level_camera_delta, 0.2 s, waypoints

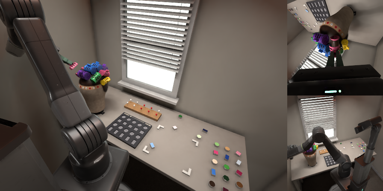R -415 316 773, 75 62 22, -61 53 59, 6. Base. Camera 672, 4 56 83, 100 -6 0

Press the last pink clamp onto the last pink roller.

R507514506500503496494 B500500500
